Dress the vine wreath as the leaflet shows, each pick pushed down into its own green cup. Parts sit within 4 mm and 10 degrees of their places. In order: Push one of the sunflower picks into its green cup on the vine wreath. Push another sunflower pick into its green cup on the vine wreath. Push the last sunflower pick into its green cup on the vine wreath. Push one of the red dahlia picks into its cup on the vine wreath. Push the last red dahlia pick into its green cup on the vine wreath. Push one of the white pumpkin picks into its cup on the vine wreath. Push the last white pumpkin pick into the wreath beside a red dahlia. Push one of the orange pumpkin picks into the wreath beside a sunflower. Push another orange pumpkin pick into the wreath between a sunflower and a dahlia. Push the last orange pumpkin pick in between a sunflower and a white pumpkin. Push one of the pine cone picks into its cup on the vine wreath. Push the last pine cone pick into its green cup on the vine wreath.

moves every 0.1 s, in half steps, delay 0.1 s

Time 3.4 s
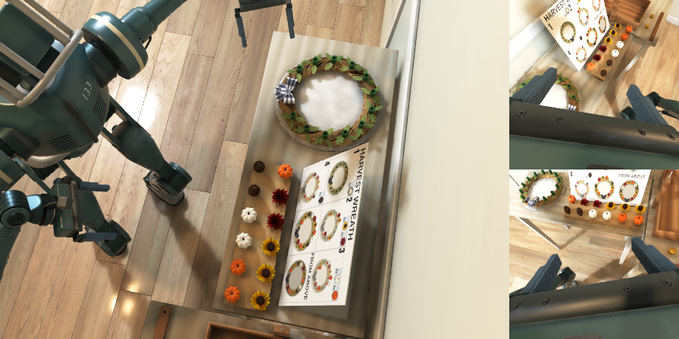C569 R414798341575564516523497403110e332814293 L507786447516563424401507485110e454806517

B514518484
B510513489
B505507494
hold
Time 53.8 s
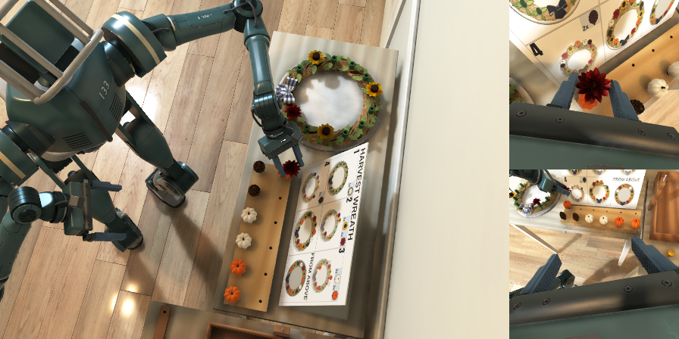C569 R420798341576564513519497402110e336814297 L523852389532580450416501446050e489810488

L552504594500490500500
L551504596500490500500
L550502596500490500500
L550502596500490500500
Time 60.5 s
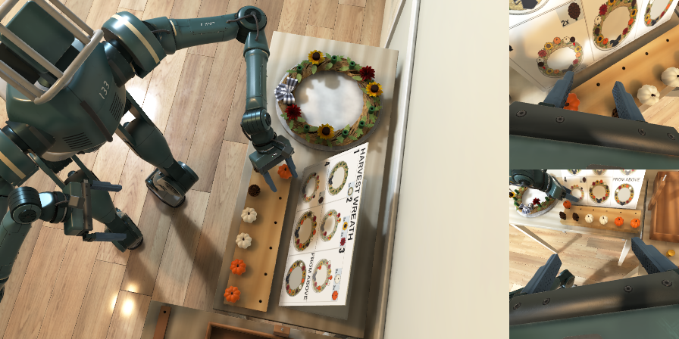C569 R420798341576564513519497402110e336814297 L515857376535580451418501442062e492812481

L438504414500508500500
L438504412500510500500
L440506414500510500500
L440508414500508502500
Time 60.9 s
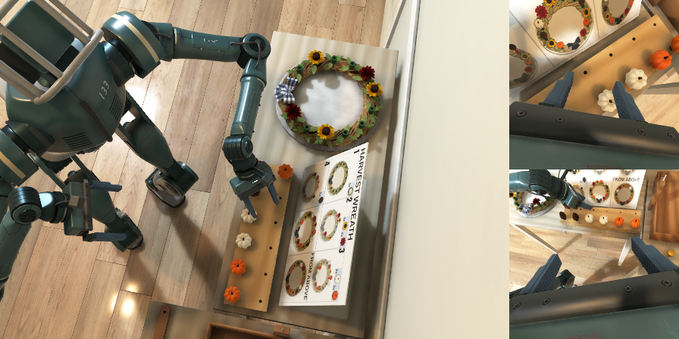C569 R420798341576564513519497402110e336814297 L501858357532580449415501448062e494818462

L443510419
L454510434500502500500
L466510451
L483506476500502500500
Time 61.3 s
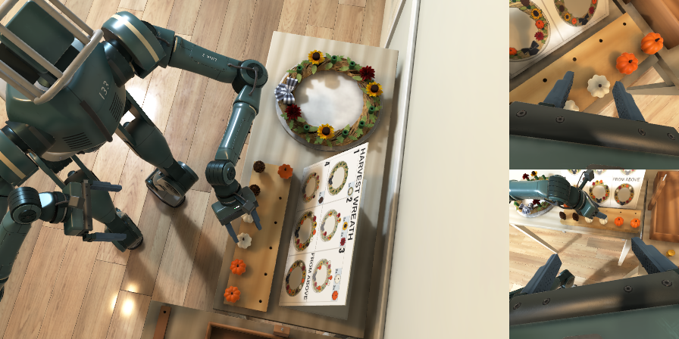C569 R420798341576564513519497402110e336814297 L489860341530581449413501451062e492823444

hold
hold
L500500500
hold
L498510500500500500494
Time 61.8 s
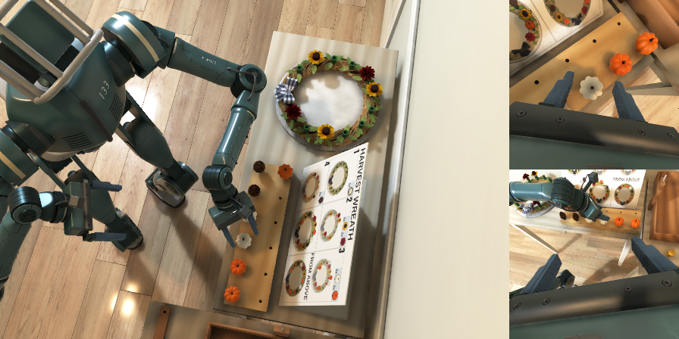C569 R420798341576564513519497402110e336814297 L488860339529581448413500451062e491823440

L498528501e499506504
L498542500
L500546500
L500542500
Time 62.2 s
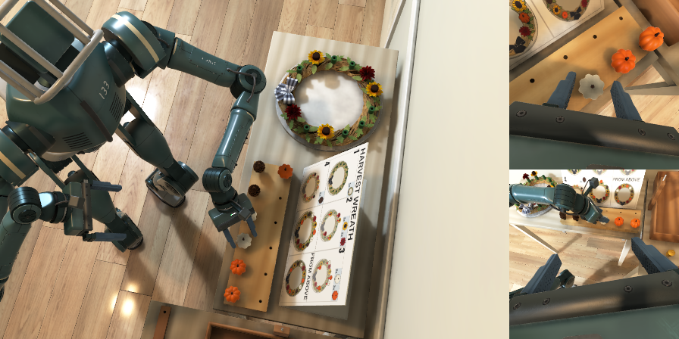C569 R420798341576564513519497402110e336814297 L488865339529581448413501451056e490825441

L500532500
L500520500
L500510500
hold
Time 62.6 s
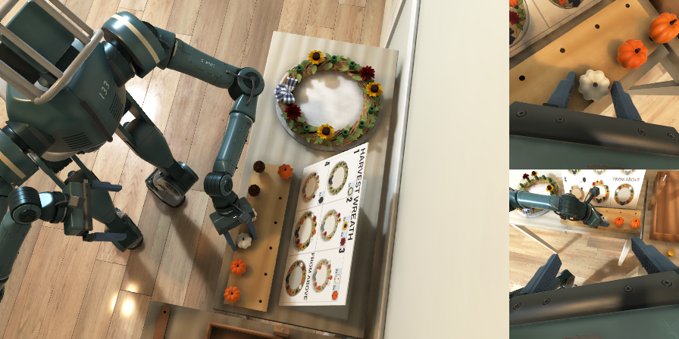C569 R420798341576564513519497402110e336814297 L488873339529581448413500451056e489828441

hold
L500498500500500500493
hold
hold
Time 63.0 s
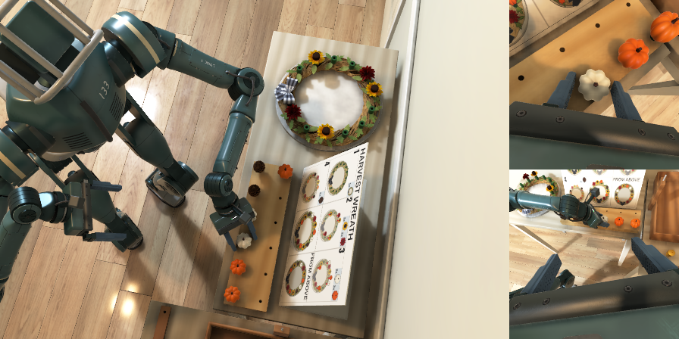C569 R420798341576564513519497402110e336814297 L488873339529581448413500451053e489828441

L500500500500500500493
hold
L500500500500500500493
hold
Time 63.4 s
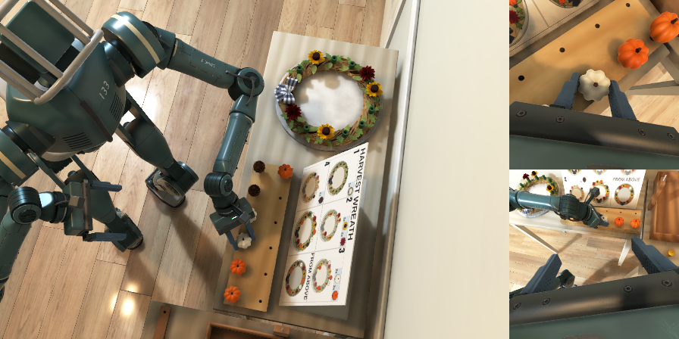C569 R420798341576564513519497402110e336814297 L488873339529581448413500451045e489828441

hold
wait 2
L500478500
L501452502
L503426507
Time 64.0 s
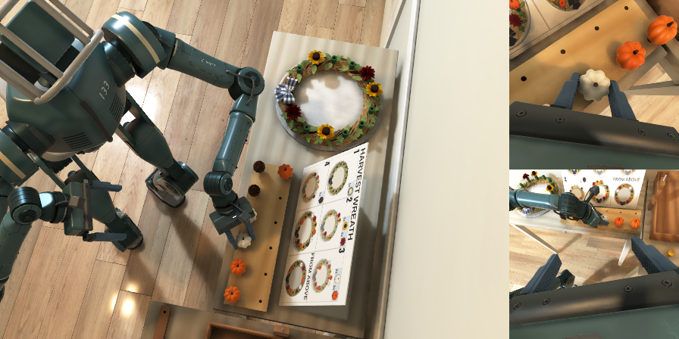C569 R420798341576564513519497402110e336814297 L488869339529580448413500451044e489827441

L505412515500498500500
L515422542500494500500
L524450571500488500500
L532476592500486500500e513478583
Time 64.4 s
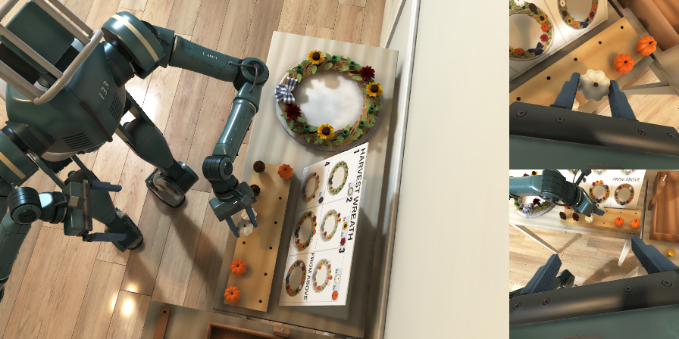C569 R420798341576564513519497402110e336814297 L490853346531580449414500449044e492821444

L535496598500484500500e507482592
L535504598500484500500
L534504600502484500500
L534502600502484500500
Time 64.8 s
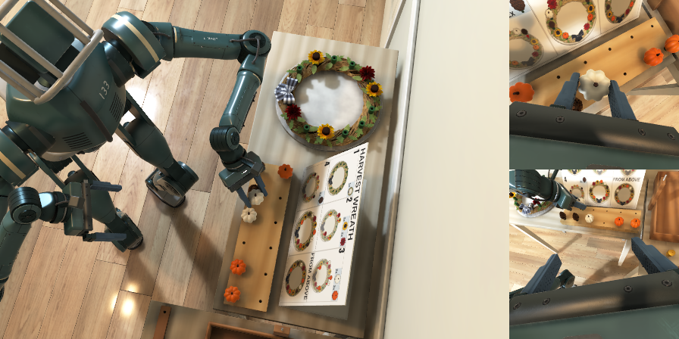C569 R420798341576564513519497402110e336814297 L498852367537580453421500439044e494817464

L534504600500484500500
L534504600500484500500
L534504600500486500500
L534504600500486500500
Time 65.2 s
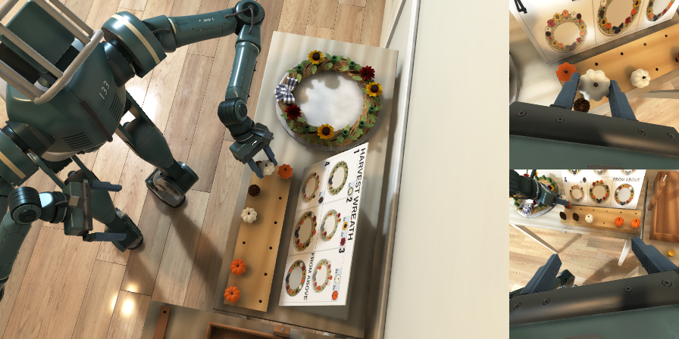C569 R420798341576564513519497402110e336814297 L505852389542580458429501430044e490811485

L536504601501484502500
L545502597502482500500
L555502591500480500500
L567504581500482500500
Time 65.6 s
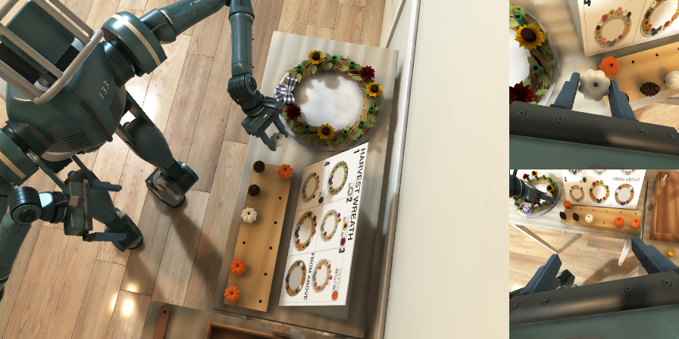C569 R420798341576564513519497402110e336814297 L515853411547580464438501421044e481801504

L580504570500484500500
L589504558500484500500
L596502547500484500500
L599502542500482498500
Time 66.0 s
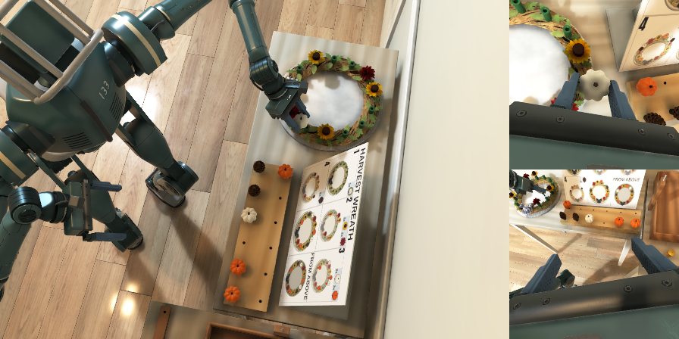C569 R420798341576564513519497402110e336814297 L532854425551581470448500414044e475795510

L600502538500482498500
L601504536500486498500
L597504535500490500500
L578506528500494500500
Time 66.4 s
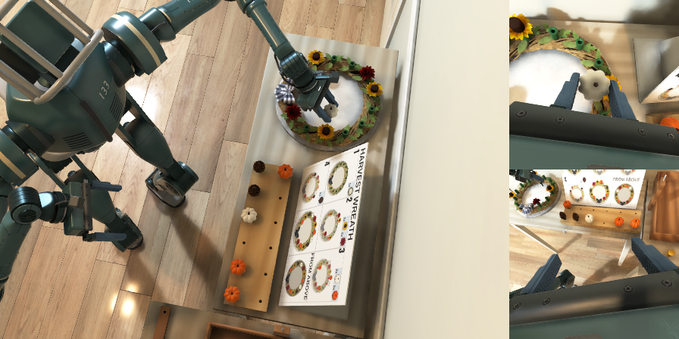C569 R420798341576564513519497402110e336814297 L554855433554581476459500409044e478798507

L555504519500496498500
L529502509
hold
L500500500
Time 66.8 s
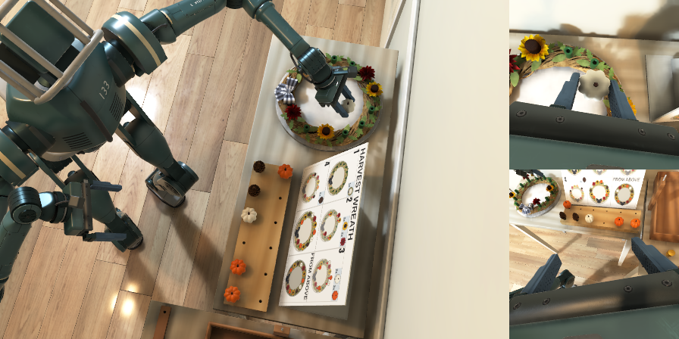C569 R420798341576564513519497402110e336814297 L564856437555580477461500408044e481802503

hold
L502500499
L521502490e515504481
L541502483
L557504476
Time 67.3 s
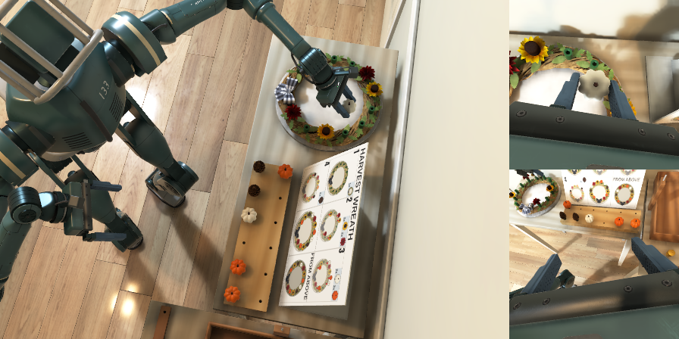C569 R420798341576564513519497402110e336814297 L566856436555580477461501408044e482802501

L559510475
L539518482
L515526495500500500500
L504528501
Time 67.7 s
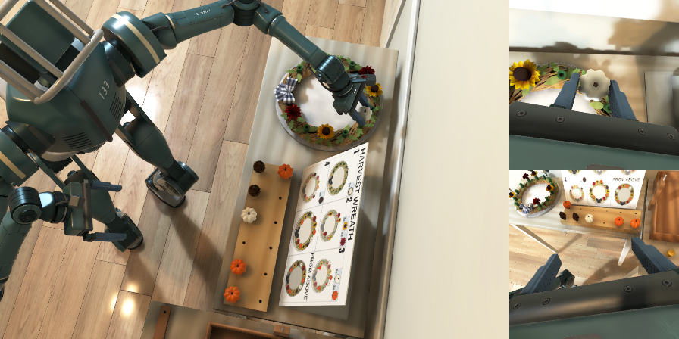C569 R420798341576564513519497402110e336814297 L577858431554581477461500408044e488807491

L500530500
L500530500
L500528500
L498518500
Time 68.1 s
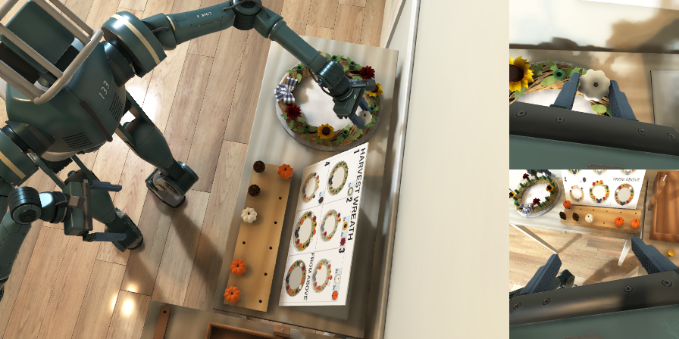C569 R420798341576564513519497402110e336814297 L577864431554581477460500408044e488809490

hold
hold
L500504500500502500512
hold
